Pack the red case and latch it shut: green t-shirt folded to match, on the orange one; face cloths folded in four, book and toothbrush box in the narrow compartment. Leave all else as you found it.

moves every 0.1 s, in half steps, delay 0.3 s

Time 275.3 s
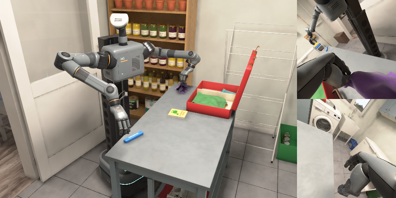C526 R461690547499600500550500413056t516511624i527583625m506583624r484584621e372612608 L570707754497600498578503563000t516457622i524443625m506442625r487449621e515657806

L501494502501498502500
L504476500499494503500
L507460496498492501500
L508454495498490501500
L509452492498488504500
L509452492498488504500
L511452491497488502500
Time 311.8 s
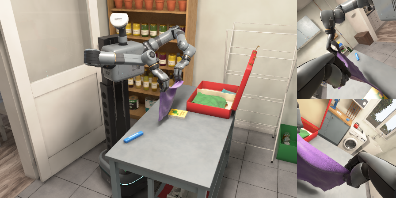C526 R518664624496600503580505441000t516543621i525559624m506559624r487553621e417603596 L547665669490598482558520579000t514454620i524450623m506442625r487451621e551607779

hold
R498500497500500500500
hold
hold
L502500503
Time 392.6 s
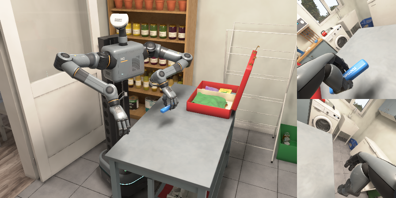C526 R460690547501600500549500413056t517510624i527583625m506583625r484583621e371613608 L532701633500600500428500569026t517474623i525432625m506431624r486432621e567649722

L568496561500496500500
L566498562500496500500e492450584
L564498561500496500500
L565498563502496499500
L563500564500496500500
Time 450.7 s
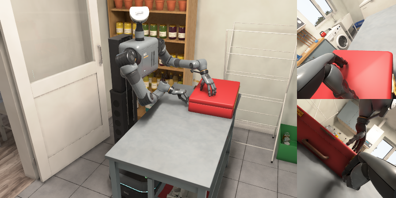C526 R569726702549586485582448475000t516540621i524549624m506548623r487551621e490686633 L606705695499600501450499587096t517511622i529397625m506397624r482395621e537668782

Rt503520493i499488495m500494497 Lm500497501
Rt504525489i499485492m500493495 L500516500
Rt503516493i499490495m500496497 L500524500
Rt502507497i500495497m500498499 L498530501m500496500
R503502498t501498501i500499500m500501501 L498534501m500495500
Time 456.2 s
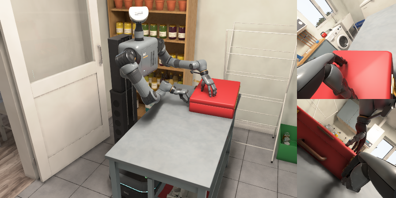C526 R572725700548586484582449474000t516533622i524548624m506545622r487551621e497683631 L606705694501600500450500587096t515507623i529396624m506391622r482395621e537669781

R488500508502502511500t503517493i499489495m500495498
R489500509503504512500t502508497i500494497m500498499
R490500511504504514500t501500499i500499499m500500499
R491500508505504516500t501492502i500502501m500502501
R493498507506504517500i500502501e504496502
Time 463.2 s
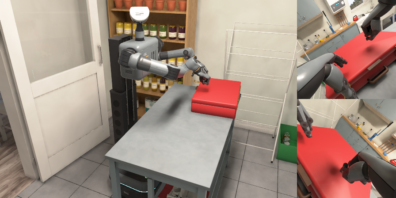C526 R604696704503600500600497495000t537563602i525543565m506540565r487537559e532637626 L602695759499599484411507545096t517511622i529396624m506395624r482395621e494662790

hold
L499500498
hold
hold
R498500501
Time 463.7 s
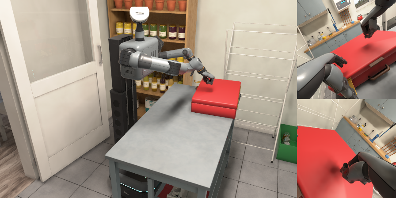C526 R610695704503600500600497498000t537563602i525543565m506540565r487537559e534632629 L601696763499598481408507540096t517511622i529396624m506395624r482395621e491662790

R496500500
hold
hold
hold
hold
Rt505502500i499496508m500499504r500500501
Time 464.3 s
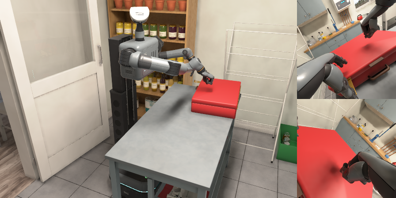C526 R610695704503600500600497498000t537563602i525543565m506540565r487537559e534632629 L600696763499598481409507540096t517511622i529396624m506395624r482395621e491662790

Rt515513495i500513540m500503529r501497513
Rt522525486i504560552m500540559r500517549
Rt517533477i509600522m500598542r495569557
Rt505528477i508586491m500604509r491601527
Rt495518485i505544478r492584494
Rt496507493i501511491
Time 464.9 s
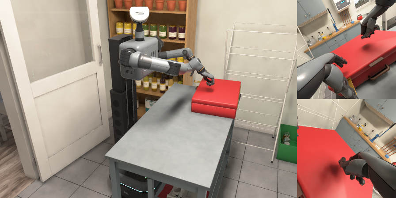C526 R610695704503600500600497498000t559580594i526574617m506557614r488540594e534632629 L600696763499598481409507540096t517511622i529396624m506395624r482395621e491662790

Ri499496503m500502498
Rt503498501i497474514m500484509r501494503
Rt506495503i495454510m500459511r503472510
Rt506494504i495451500m500450502r504455506
Rt505495503i497470494m500461495r504456498
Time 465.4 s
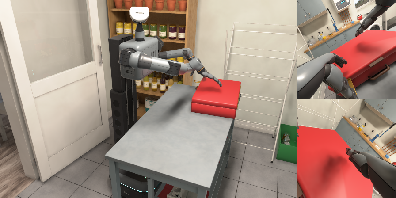C526 R610695704503600500600497498022t559602575i533637602m506645609r479637604e534632629 L600696763499598481409507540096t517511622i529396624m506395624r482395621e491662790

Ri499488496m500480494r502470492
Ri500495497m500492498
Ri500497498m500495498
Rr500499499
Lt514492503i501494498m500497500
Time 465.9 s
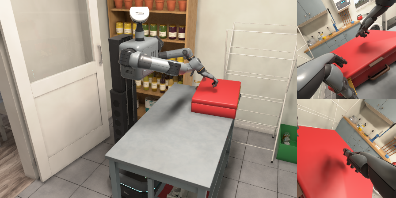C526 R610695704503600500600497498000t566595579i527583606m506588613r484581607e534632629 L600696763499598481409507540096t517511622i529396624m506395624r482395621e491662790

Lt546466498i502484493m500485498r499493498
Lt560435482i503471482m500469490r498480491
Lt542415461i504470478m500460481r497474487
Lt502418454i503477480m500474486r497472481
Lt481447469m500487489r498485489
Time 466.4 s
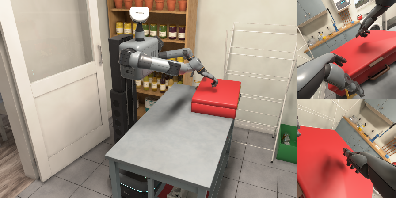C526 R610695704503600500600497498000t567595579i527581604m506585611r484579606e534632629 L600696763499598481409507540091t548493624i530386620m506385624r482391620e491662790

Lt482477488m500494493r499493494
Lt492496500i498514509m500502501r500500501
Lt497509510i494561516m500544521r502523514
Lt492520519i492592487m500595506r507574513
Lt479527522i494576455m500600460r508597474
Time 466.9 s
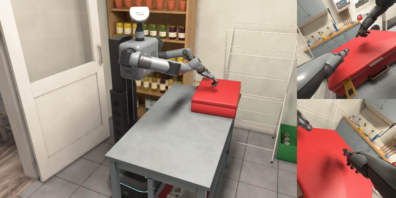C526 R610695704503600500600497498000t567595579i527581604m506585611r484579606e534632629 L600696763499598481409507540028t564401576i533361602m506350604r479361602e491662790

Lt474524515i498535448m500561441r505572442
Lt482519508m500517460r502529450
Lt491514500i500501489m500501488
Lt494512498m500500494r500500494
R499498498 Li500498493r500499495
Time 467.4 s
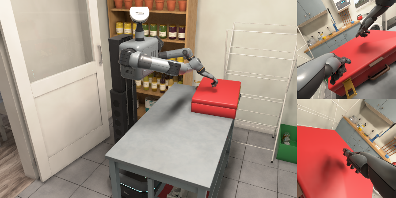C526 R610695704503600500600497498000t567595579i527581604m506585611r484579606e534632629 L600696763499598481409507540000t546423604i525457571m506460574r487463574e491662790

Lt499526511i501492489
R501500497 L501500497t500523514 B500500502
R501500497 Lt500518512i501490491 B500500503
R500500496 L501500497t500518511i501490492 B500500505
R500500496 L502500496500502500500 B500500506
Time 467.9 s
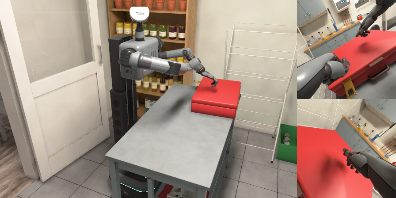C526 R609695704503600500600497498000t567595579i527581604m506585611r484579606e534632629 L600696763499598481409507540000t540418588i524466574m506460565r487463560e491662790

R500500493500502500500 L503500493t500517510i501489493 B500500507
R501500490 L503500491500502500500t499512507 B500500508
R500500488500502500500 L506500487500502500500t499506502i500497500 B500500509
R500500486500504500500 L507500486500504500500t498503503i500500499 B500500510
R501500483 L508500483t498501503i500501499 B500500511
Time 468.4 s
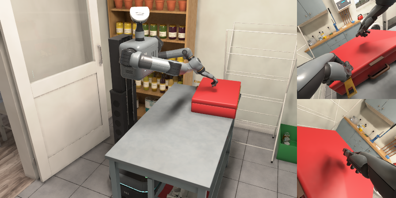C526 R609695705503600500600497499000t567595579i527581604m506585611r484579606e535632629 L600696764499598481408507539000t541434597i525456567m506460565r487463560e490662790

R501500480500504500500 L510500482500504500500 B500500512
R500498478500504500500 L510498479500504500500t499499501i500501499 B500500514
R502498477500506500500 L510500479500504500500i500501499 B500500515
R503500475500506500500 L511500476500506500500i500501499 B500500515
R501500473500506500500 L514500474500506500500t499499500i500501500 B500500516
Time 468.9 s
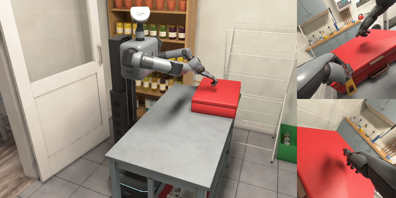C526 R609695706503600500600497500000t567595579i527581604m506585611r484579606e537632628 L599696765499598482408507538000t539437600i525456566m506460565r487463560e490663791

R502500470500506500500 L515500471500506500500 B499500517
R503500467498506501500 L516498470499506498500i500501500 B499500518
R502500466498506501500 L515498469499506498500 B500500519
R502500466500506500500e498494475 L515498469500508500500t499498500 B500500520
R503500465500508500500 L519500466500508500500 B500500520
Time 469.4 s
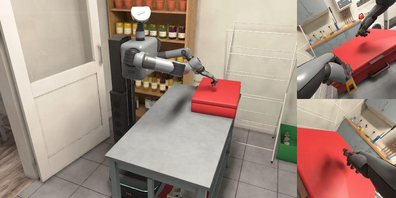C526 R609695707504600500600496500000t567595579i527581604m506585611r484579606e540633627 L599696766499598482408506538000t538437601i525457566m506460565r487463560e489664793

R504500462500508500500 L519500464500508500500 B500500521
R503500460500508500500 L518500462500508500500 B500500522
R502500458500508500500 L520498461500508500500 B500500522
R503500457500510500500 L522500460500508500500 B500500523
R505500456500510500500 L522500460500508500500 B500500523
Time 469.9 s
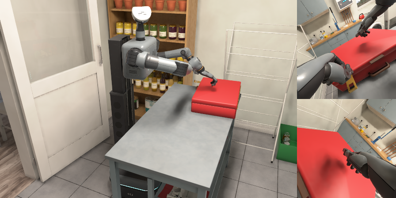C526 R609695708504600500600496501000t567595579i527581604m506585611r484579606e544632626 L598696767500598481407507537000t538437602i525457566m506460565r487463560e489665796

R505500456498508501500e496492472 L522500460500510500500 B499500524
R502500456498508501500e495490467 L522500457499510498500 B499500524
R501500454500510500500 L522498457499510498500 B500500525
R503500453500510500500 L522498457500510500500 B500500525
R505500452500510500500 L524500456500510500500 B500500525
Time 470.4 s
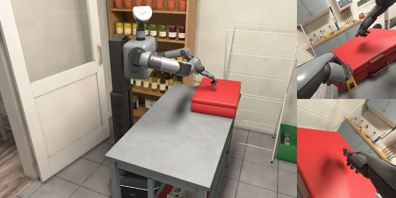C526 R609695709503600499600497502000t567595579i527581604m506585611r484579606e549632624 L598696767499598482407506537000t538437602i525457566m506460565r487463560e489666798

R503502450501510502500 L524500453500510500500 B500500525
R503500450500510500500 L523498454500510500500 B500500525
R506498451498510501500e494492468 L523498454500510500500 B500500525
R505500452498510501500e494490468 L524500453500510500500 B500500525
R505500452500510500500 L526500455499510498500 B500500526
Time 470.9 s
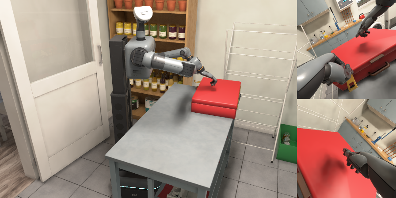C526 R609695709503600500600497501000t567595579i527581604m506585611r484579606e554632622 L598696767500598481407507537000t538437602i525457566m506460565r487463560e489667801

R502502451500510500500 L526500455499510498500 B499500525
R503500450500510500500 L524498453500510500500 B499500525
R503498450500510500500 L523498454500510500500 B500500525
R503498450500510500500 L523500454500510500500 B500500525
R505500452498510501500e493494471 L526500455500510500500 B500500524
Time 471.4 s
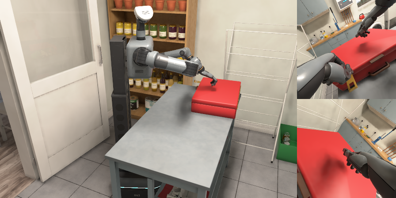C526 R609695709503600500600497502000t567595579i527581604m506585611r484579606e559631621 L598696767500598481407507537000t538437602i525457566m506460565r487463560e490668802

R505500452498510501500e493492471 L526500455499510498500 B500500523
R503500453500510500500e492492469 L523498454499508498500 B500500523
R503500453500510500500 L522498457500508500500 B500500522
R502500456500510500500 L521498458500510500500 B500500522
R505500456500510500500 L521500458500510500500 B500500521
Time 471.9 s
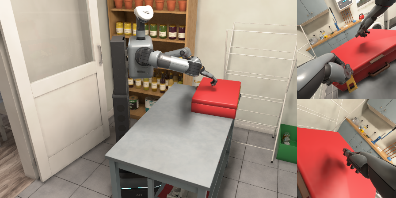C526 R609695708503600500600497501000t567595579i527581604m506585611r484579606e564630620 L598697767500598481407507537000t538437602i525457566m506460565r487463560e491669802

R503500457500508500500 L522500460500508500500 B500500521
R503500457500508500500 L521500463500508500500 B500500520
R503500460500508500500 L519500464499508498500 B500500519
R503500460498508501500e493488474 L518500462499508498500 B499500518
R502500463498508501500 L519498464500508500500 B499500517
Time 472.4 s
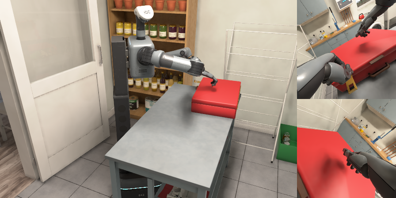C526 R609695708503600500600497501000t567595579i527581604m506585611r484579606e567629619 L599696766499598481407506537000t538437602i525457566m506460565r487463560e491670802

R502498466500508500500 L517498467500508500500 B500500517
R502500466500508500500 L515500469500506500500 B500500516
R503500467500506500500 L516500470500506500500 B500500515
R504500469500506500500 L516498470500506500500 B500500513
R500500471500506500500 L513500472500506500500 B500500512
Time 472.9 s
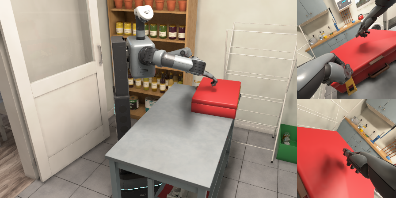C526 R609695707503600500600497500000t567595579i527581604m506585611r484579606e570628618 L599696766499598481408507538000t538437602i525457566m506460565r487463560e492671801

R501500473500506500500 L511500474500506500500 B500500511
R501500476500504500500 L511498476501506497500 B500500511
R500500478500504500500 L510500479 B500500510
R501500480500504500500 L510500482500504500500 B500500508
R501500480500504500500 L510498482 B500500507
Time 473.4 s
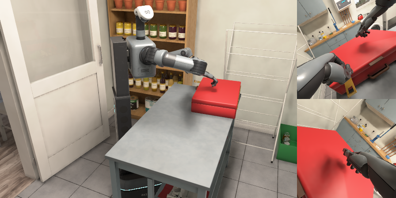C526 R609695705503600500600497499000t567595579i527581604m506585611r484579606e571627617 L600696764499598481408507539000t538437602i525457566m506460565r487463560e493671800

R501500483498504501500e498490494 L509500485500504500500 B500500505
R500500486 L507502486500504500500 B500500505
R501498490500502500500 L505500490
R501500490500502500500 L503498493 B500500502
R500500493500502500500 L503498493500502500500
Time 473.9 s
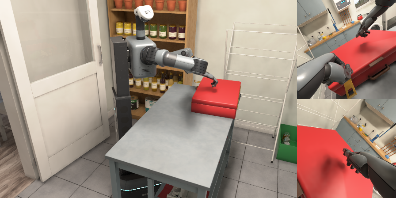C526 R610695704503600499600497498000t567595579i527581604m506585611r484579606e572626616 L600696763499598481408507540000t538437602i525457566m506460565r487463560e494672799

R500500493 L503500493
R501500494 L503502493
L501500497
hold
hold
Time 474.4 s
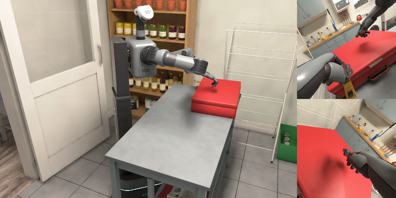C526 R610695703503600500600497497000t567595579i527581604m506585611r484579606e572626615 L601696762499598481409507541000t538437602i525457566m506460565r487463560e495672799

hold
R538500504504504500500
R576502508509508499500
R592502510509508499500
R588504510509508499500e511506528
R583502511508508497500e511502528
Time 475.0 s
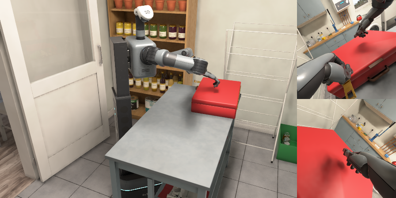C526 R615695703503600502600497495000t567595579i527581604m506584611r484579606e572626616 L601696761499598481409507541000t538437602i525457566m506460565r487463560e495672799

R578504509508508497500e512508533
R575504509508508497500e510512534
R571504511508506497500e509508532
R566506510508506497500
R562506507506506498500
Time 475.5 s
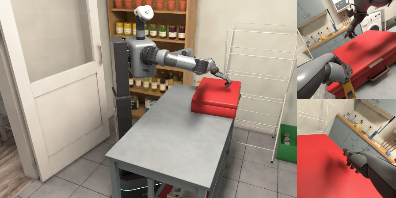C526 R638696706504600508599497487000t567595579i527581604m506584611r484579606e574628623 L601696761499598481409507541000t538437602i525457566m506460565r487463560e495672798

R557506506506506498500
R555506507505506497500
R550510508505504497500
R548510507505504497500
R547512506503504498500
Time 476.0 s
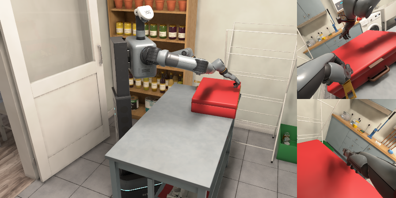C526 R655698709505599514598497482000t567595579i527581604m506584611r484579606e577631632 L601696761499598481409507541000t538437602i525457566m506460565r487463560e495672799

R545514507503504498500e502508547
R540514507503504498500
R538514507503504498500
R533516507
R528516506503502498500
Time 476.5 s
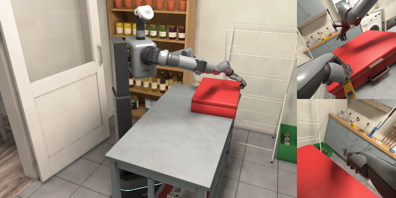C526 R668701711507598517598497478000t567595579i527581604m506584611r484579606e577634643 L601696761499598481409507541000t538437602i525457566m506460565r487463560e495672799

R517510504
hold
hold
hold
hold
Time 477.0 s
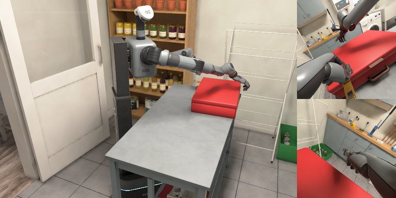C526 R675705713508598519597497476000t567595579i527581604m506584611r484579606e576638655 L601696762499598481409507541000t538437602i525457566m506460565r487463560e495672799

hold
R501500502
hold
hold
hold
R498514501 L490500507499498498500
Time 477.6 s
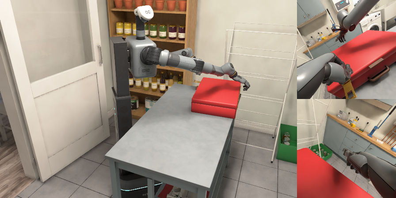C526 R675705713508598519597496476000t567595579i527581604m506584611r484579606e575638655 L601696761499598481409507541000t538437602i525457566m506460565r487463560e495672799

R498526501500502500500 L477502512497494495500
R498530501 L472506516498494494500
R498524504 L473506517500496496500
R498522504 L475508516
R497522499 L476510515
R497518499 L478512514
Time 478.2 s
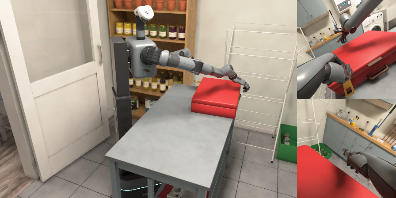C526 R675709713508598519597497476000t567595579i527581604m506584611r484579606e574640659 L598697763502598480408510538000t538437602i525457566m506460565r487463560e489673799

R497514502 L477514512
R497510502 L479514511
R494508502 L483514511
R492504503 L487514509
R494502502 L490512507
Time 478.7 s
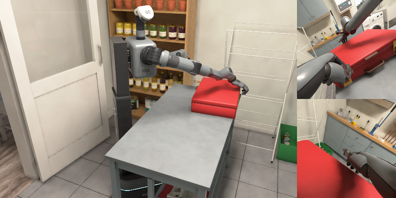C526 R674714714508598519597497476000t567595579i527581604m506584611r484579606e572643662 L591700767503598480408511537000t538437602i525457566m506460565r487463560e481673801

R494500502 L492512505
R492500505 L492510505
R492500505 L494510506
R490500507 L495510503
R492500505 L495510503
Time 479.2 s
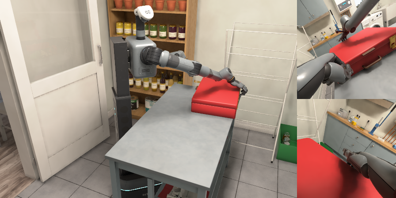C526 R672715715509598519597496476000t567595579i527581604m506584611r484579606e572644660 L588703770503598480408511537000t538437602i525457566m506460565r487463560e477674801

R490500507 L495510503
R488500508 L497510502
R487500509 L498508501
L498504501
R493500507i500496500
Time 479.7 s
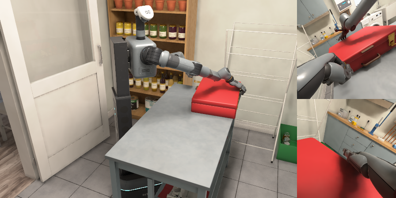C526 R670715716509598519597496475000t567595579i527582605m506584611r484579606e573644658 L586706771503598480408510537000t538437602i525457566m506460565r487463560e475674801

hold
Ri500495500
R496500505
Ri500495499 L498500501
L497498502
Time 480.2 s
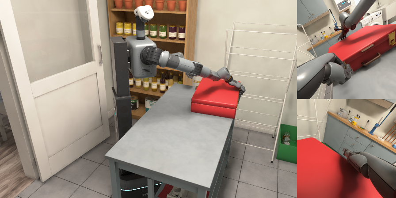C526 R669715717509598519597496475000t567595579i527583605m506584611r484579606e573644657 L586707771503598480408510537000t538437602i525457566m506460565r487463560e475674800

Ri499495499
Ri499495499
hold
Ri500495500
R497500502 L500500500
L502504496
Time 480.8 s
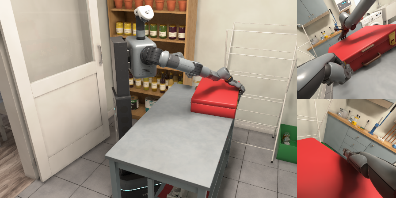C526 R669715717508598519597497475000t567595579i527582605m506584611r484579606e573644657 L586707771503598480408510537000t538437602i525457566m506460565r487463560e475674801

L509510492500498500500
L512516490
Ri500495499 L511518491499498498500
L507518493499498498500
L504518495500498500500
L501516497500498500500
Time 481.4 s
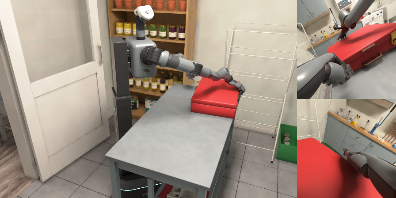C526 R669715717508598519597497475000t567595579i527581605m506584611r484579606e573644657 L588710770503598480407510536000t538437602i525457566m506460565r487463560e476675799

L496516500
Ri500496499 L491518501
L489518502
L491518504
L491518504
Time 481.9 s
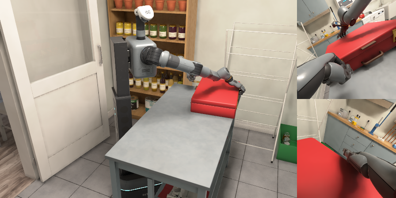C526 R669715717508598519597497475000t567595579i527581605m506584611r484579606e573644657 L588715769504598480407511535000t538437602i525457566m506460565r487463560e477676798

L494520502
L496520500
L498520501
Ri500496499 L500522500
L500522500
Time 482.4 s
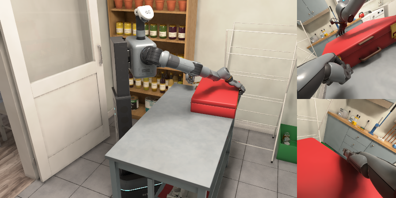C526 R669715717508598519597497475000t567595579i527581605m506584611r484579606e573644657 L587720769504598480407511535000t538437602i525457566m506460565r487463560e474677797

L498520501
L500520500
L502520499
L503520498499500498500
L507518496
